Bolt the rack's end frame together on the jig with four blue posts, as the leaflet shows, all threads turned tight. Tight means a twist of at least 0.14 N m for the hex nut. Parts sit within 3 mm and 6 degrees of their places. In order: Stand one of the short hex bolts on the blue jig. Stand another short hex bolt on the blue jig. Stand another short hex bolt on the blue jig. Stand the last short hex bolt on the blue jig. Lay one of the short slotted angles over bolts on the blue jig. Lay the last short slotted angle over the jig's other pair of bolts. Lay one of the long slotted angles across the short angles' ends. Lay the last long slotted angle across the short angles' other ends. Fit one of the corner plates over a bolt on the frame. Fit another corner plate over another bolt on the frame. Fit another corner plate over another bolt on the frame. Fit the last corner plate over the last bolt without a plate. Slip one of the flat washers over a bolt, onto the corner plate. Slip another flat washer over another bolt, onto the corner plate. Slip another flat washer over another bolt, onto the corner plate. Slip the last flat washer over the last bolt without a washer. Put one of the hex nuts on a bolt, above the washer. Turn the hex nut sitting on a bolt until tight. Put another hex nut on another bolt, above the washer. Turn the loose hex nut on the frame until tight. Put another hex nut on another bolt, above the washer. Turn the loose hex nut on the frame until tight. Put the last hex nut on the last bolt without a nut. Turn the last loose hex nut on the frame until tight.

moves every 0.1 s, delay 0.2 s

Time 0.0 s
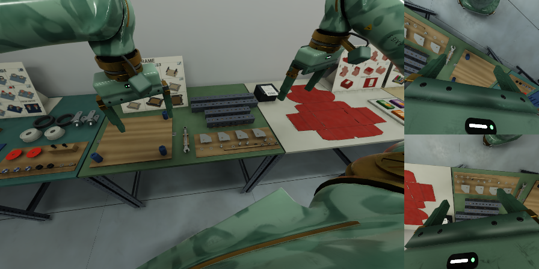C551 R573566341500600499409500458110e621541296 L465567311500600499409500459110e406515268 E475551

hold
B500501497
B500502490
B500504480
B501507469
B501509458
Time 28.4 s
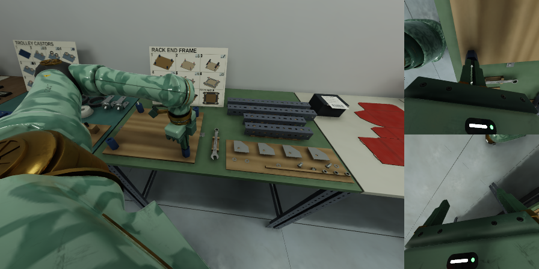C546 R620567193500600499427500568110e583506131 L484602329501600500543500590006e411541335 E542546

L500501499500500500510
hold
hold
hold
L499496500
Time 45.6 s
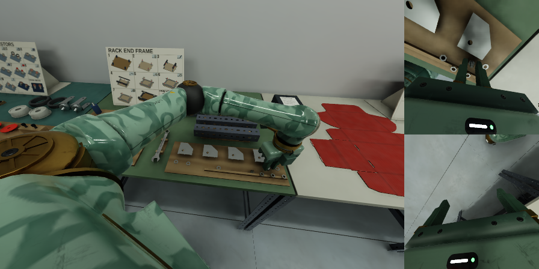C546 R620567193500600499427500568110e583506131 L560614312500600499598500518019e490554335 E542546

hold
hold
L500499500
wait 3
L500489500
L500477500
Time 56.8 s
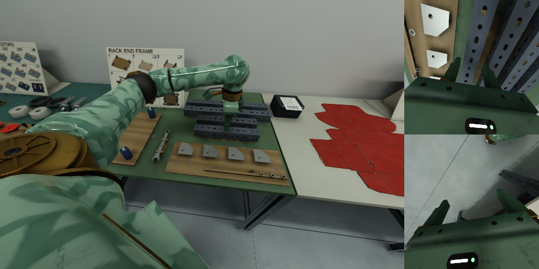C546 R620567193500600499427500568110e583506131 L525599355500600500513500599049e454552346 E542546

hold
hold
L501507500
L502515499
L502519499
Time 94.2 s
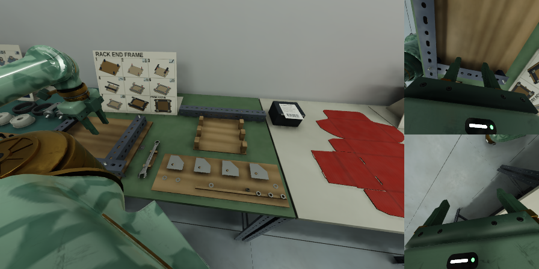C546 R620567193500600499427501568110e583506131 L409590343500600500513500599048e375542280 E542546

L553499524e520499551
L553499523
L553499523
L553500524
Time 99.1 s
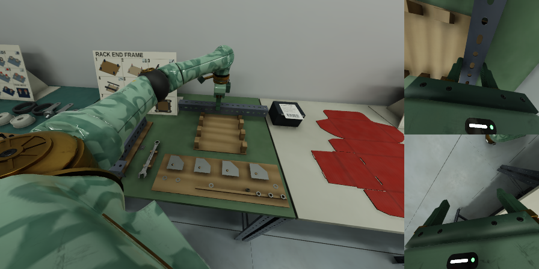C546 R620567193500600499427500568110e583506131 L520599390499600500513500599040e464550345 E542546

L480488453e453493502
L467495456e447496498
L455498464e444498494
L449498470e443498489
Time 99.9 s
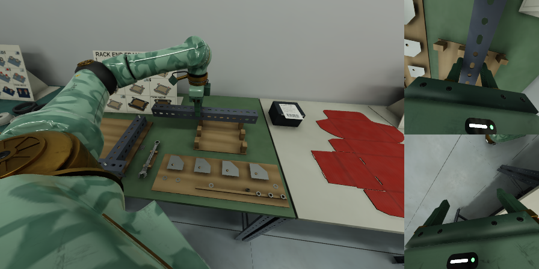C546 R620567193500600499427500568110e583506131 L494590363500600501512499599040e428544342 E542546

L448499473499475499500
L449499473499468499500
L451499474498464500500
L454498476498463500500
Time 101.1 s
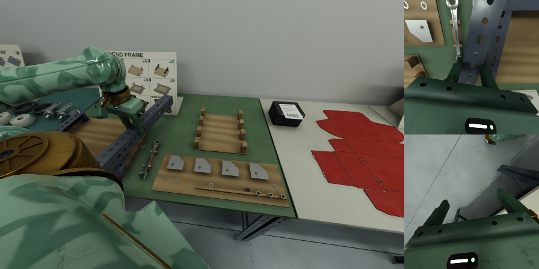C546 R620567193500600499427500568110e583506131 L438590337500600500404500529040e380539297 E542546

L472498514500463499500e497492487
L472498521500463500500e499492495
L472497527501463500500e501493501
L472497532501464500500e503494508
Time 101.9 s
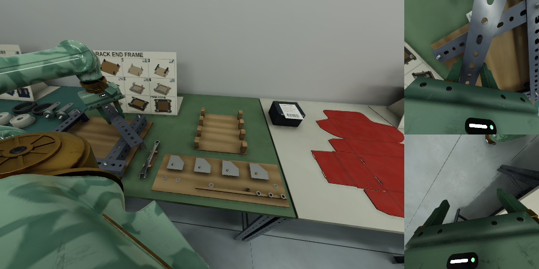C546 R620567193500600499427500568110e583506131 L414590355501600499433500426040e378533291 E542546

L466499543501469501500e511503527
L469501539502475501500e511505525
L478506527502484501500
L489510514501492502500
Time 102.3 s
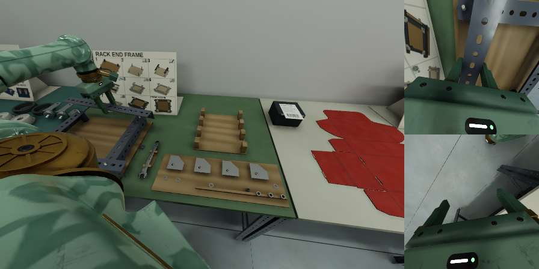C546 R620567193500600499427500568110e583506131 L400591373501600499476499403040e382533301 E542546

L497507505
hold
L500498499501501500500
L500498499
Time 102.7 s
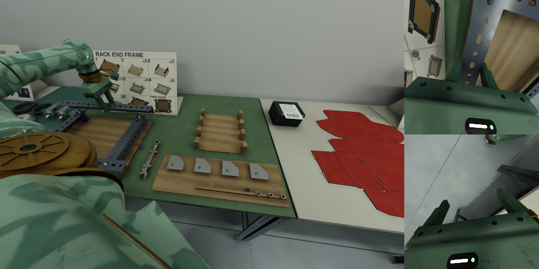C546 R620567193500600499427500568110e583506131 L396594379500600500488500401040e385535307 E542546

hold
hold
hold
L499502498
L499508498
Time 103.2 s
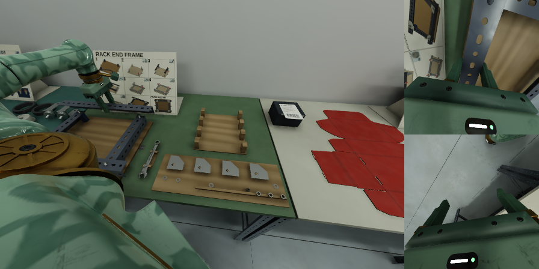C546 R620567193500600499427501568110e583506131 L396595379500600500487500401040e385535307 E542546

L499510497
L499510497
L499508497
L499507498
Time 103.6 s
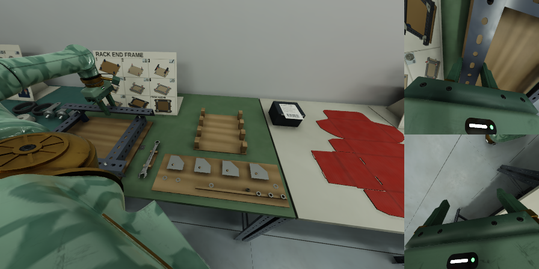C546 R620567193500600499427501568110e583506131 L396599378501600500487500401040e385535306 E542546

L500503499
hold
hold
hold
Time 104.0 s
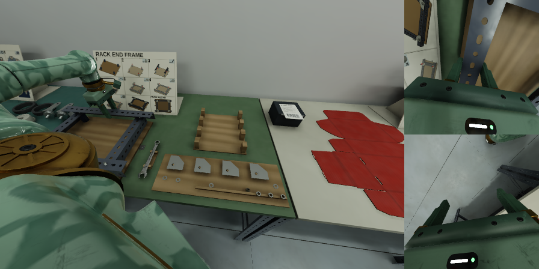C546 R620567193500600499427501568110e583506131 L396602378501600500487500401040e384535306 E542546

hold
L500499499
L500500499500500501500
L500502499
L500502500501500501500
L500502500
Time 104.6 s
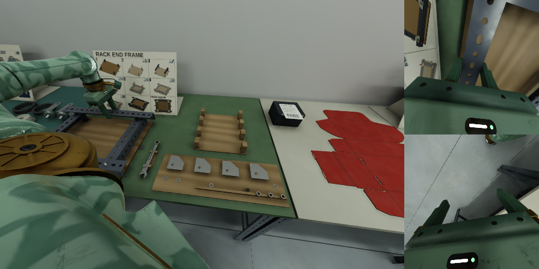C546 R620567193500600499427500568110e583506131 L396602378500600500487500401040e385535306 E542546

L500502499
L500502499
L500502499
L500502499
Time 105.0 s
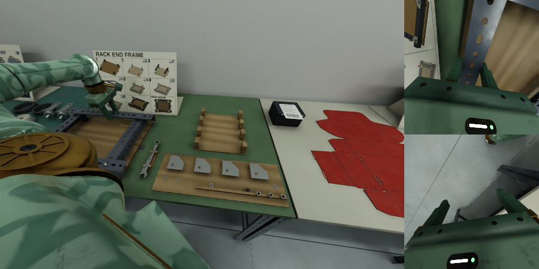C546 R620567193500600499427500568110e583506131 L396605378500600501487501401040e385535307 E542546

L500502499
L500501500
hold
L499499500
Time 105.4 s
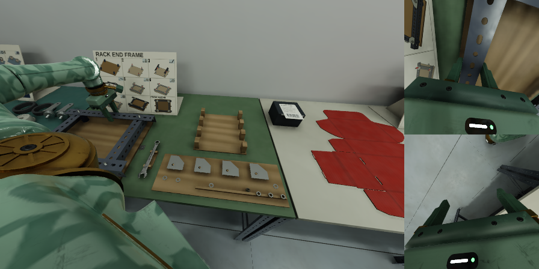C546 R620567193500600499427500568110e583506131 L396606377500600500487500401040e385535307 E542546

hold
hold
L499501500500500501526
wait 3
L500494499
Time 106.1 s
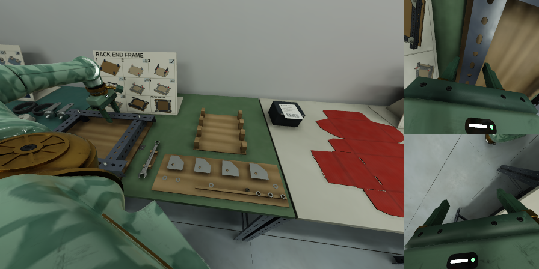C546 R620567193500600499427500568110e583506131 L395607378500600500487500401066e385536307 E542546

L500485499
L505473498500501500500e498498496
L512464496500504500500e498497496
L525465493500508500500e498496495
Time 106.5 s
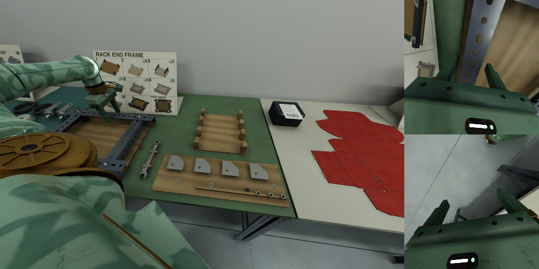C546 R620567193500600499427500568110e583506131 L395604378499600500487500401066e385535307 E542546

L539476489500512500500e500496499
L549488487499515500500e502498503
L554496486499516500500e504502508
L555499485499517499500
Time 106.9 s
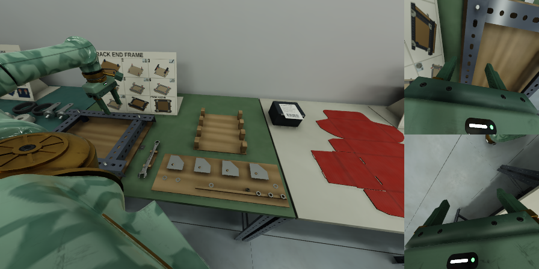C546 R620567193500600499427501568110e583506131 L405591375499600501477501403066e384533305 E542546

L555501485499517499500
L554501485499517500500
L555501485500517500500
L554500484500517499500
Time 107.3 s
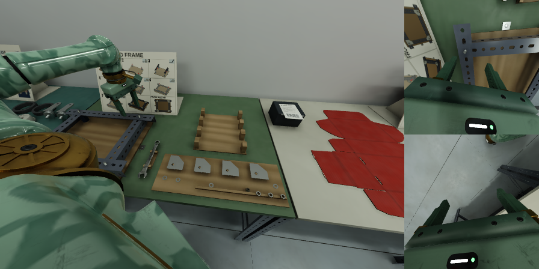C546 R620567193500600499427501568110e583506131 L427590369499600500455500411066e386534309 E542546

L554500483499517499500
L552500483499516499500
L552500482500516500500
L551500479500517500500
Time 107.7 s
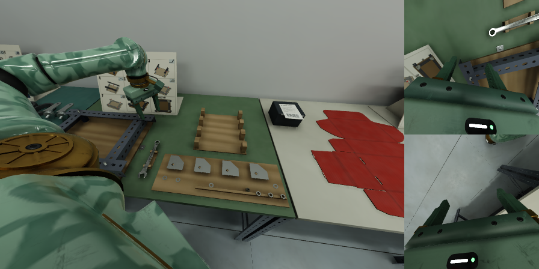C546 R620567193500600499427501568110e583506131 L450590362499600500434500425066e392537318 E542546

L551500476499517500500
L549500475499517499500e534513526
L549500473500517499500e535512524
L547500471500517499500
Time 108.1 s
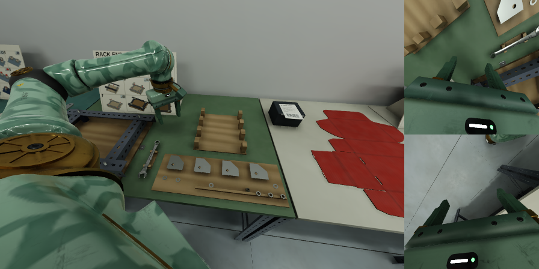C546 R620567193500600499427501568110e583506131 L471590353499600500418499443066e403544329 E542546

L546500468500517500500
L544500467500517500500
L543500465499517500500
L542500463499516499500e547498514
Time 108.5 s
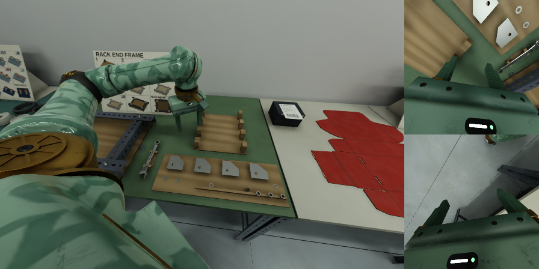C546 R620567193500600499427501568110e583506131 L491591341499600500406499465066e420549339 E542546

L541499462500516499500e548490512
L541499463500516499500e551490508
L541500463499517500500e554490504
L537506466499515500500
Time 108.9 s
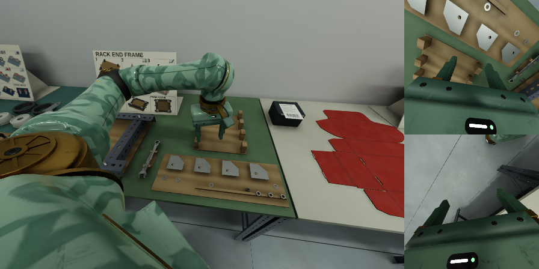C546 R620567193500600499427501568110e583505131 L508590326499600500401499488066e440548345 E542546

L529516472500512499500
L519526482499508499500
L508531493
L502530499
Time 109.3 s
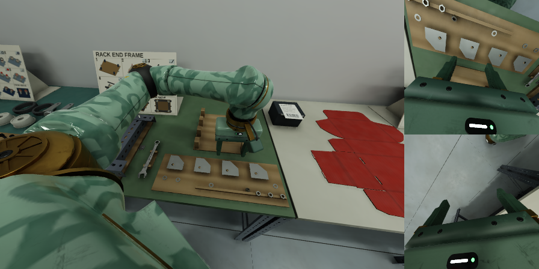C546 R620567193500600499427501568110e583506132 L523594312499600501400499509066e460548346 E542546

L499525500
L499517500
hold
hold
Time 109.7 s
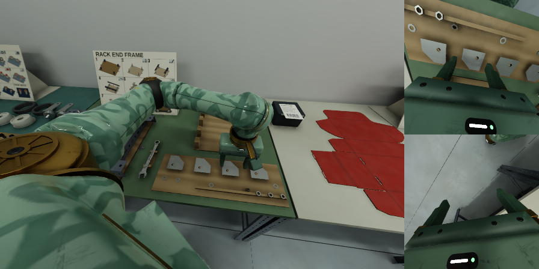C546 R620567193500600499427500568110e583506131 L526606310499600500401499513066e462556344 E542546

hold
hold
hold
L498507499
L497514498501501500500e497514498
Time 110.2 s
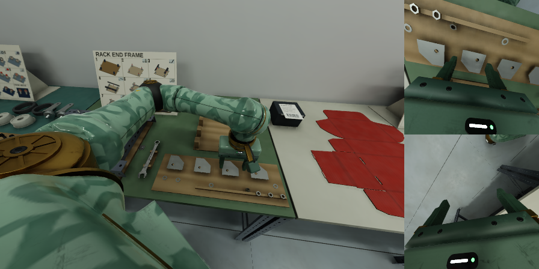C546 R620567193500600499427500568110e583506131 L526608310499600499401499512066e462558344 E542546

L497515498
L498511499
L499505499
hold
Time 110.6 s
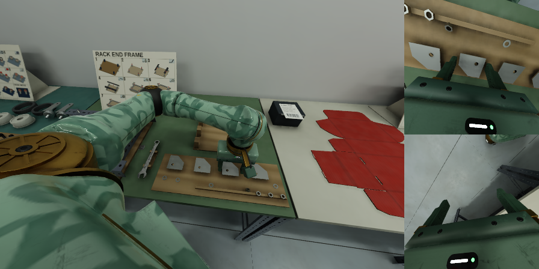C546 R620567193500600499427500568110e583506131 L525612309499600500401499513066e461562343 E542546

hold
hold
L500500500500500500486
hold
hold
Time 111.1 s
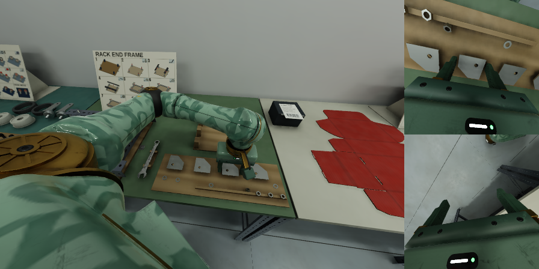C546 R620567193500600499427500568110e583506131 L524613309499600500401499513066e461563343 E542546

hold
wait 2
L500490500
L500478499
L499464500
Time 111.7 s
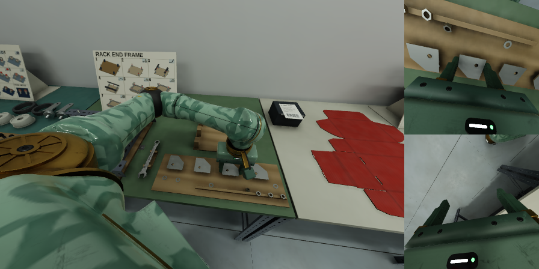C546 R620567193500600499427500568110e583506131 L524613309499600500401499513057e461563343 E542546

L497454501500502500500
L490452508499509500500e490470505
L482457517499518500500e477478504
L473472526500528501500e466492502
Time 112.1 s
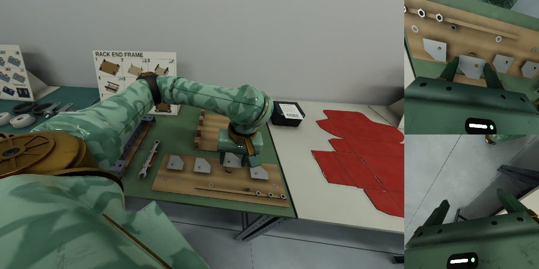C546 R620567193500600499427500568110e583506131 L524597310500600500401500516057e461552345 E542546

L467486532501534501500
L464496534500536501500
L463500534500537501500
L463501534501537501500
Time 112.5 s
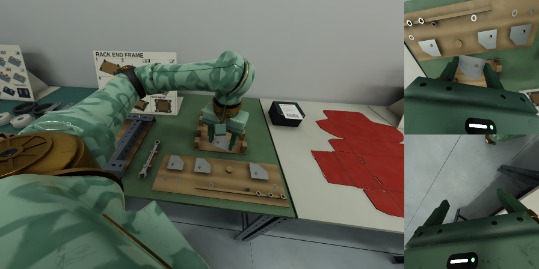C546 R620567193500600499427500568110e583506131 L513588321500600500416500554057e449548346 E542546

L463500533501537501500e459510489
L461500532501538501500
L460501530500537501500
L459500528501537501500
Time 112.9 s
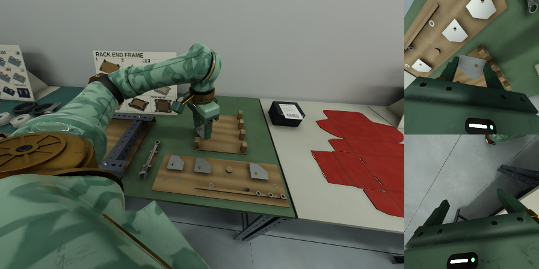C546 R620567193500600499427500568110e583506131 L498588335500600499455501589057e430552343 E542546

L460500526501537501500
L459500524501537501500
L457500523500536501500
L457499521500536500500
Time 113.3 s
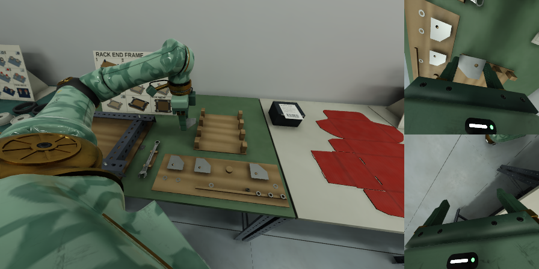C546 R620567193500600499427500568110e583506131 L482588346500600500508500600057e414552336 E542546

L457499520501537500500
L456498519501538500500
L454498518501538501500
L454499517500537500500
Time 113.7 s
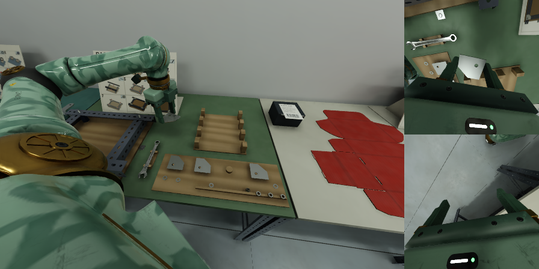C546 R620567193500600499427500568110e583506131 L464588355500600500557500582057e400542326 E542546

L454499517500537500500
L454499516500537500500
L454500516501537501500
L455501515501536501500
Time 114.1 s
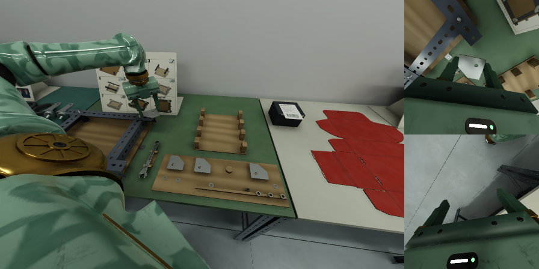C546 R620567193500600499427500568110e583506131 L445588363501600499591500542057e391530316 E542546

L459502514500533501500
L471507510500524501500
L484511505500513501500e497507497
L494509502
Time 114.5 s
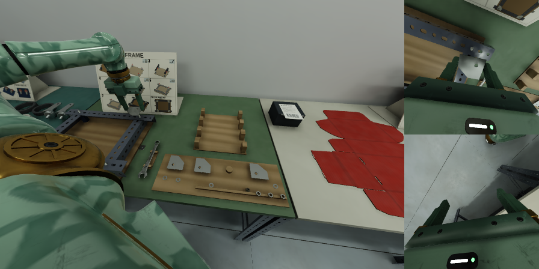C546 R620567193500600499427500568110e583506131 L427589369500600499600500495057e387528309 E542546

L499503500500502500500
hold
hold
hold
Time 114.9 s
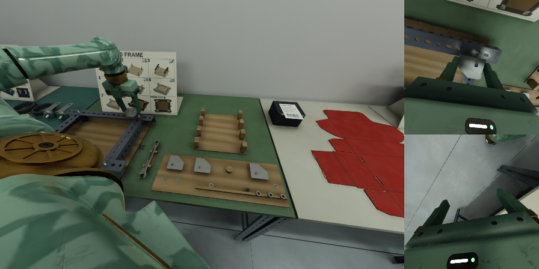C546 R620567193500600499427500568110e583506131 L425592370500600499599500487057e387529309 E542546

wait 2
L501504505
L502508510
L502513510
L501515506
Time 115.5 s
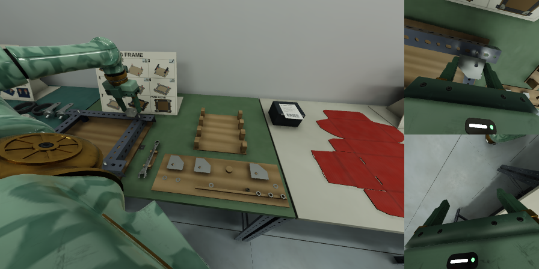C546 R620567193500600499427500568110e583506131 L425592371500600499599500487057e387530309 E542546

L500513502
L500510500
L500508500
L500507500
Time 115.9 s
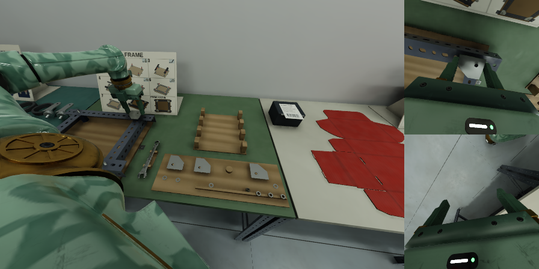C546 R620567193500600499427500568110e583506131 L425598374500600499599500487057e389532312 E542546

L500506500
L500505500
L500503499
hold
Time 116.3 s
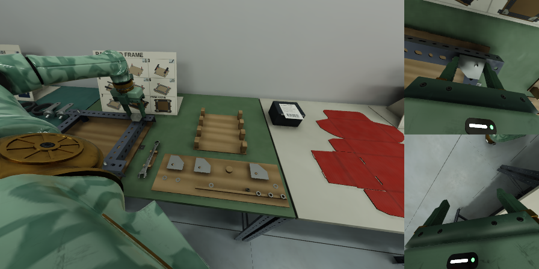C546 R620567193500600499427500568110e583506131 L426601374500600499599500487057e389532313 E542546

hold
L499501500500500500510
L500501500500500500509
hold
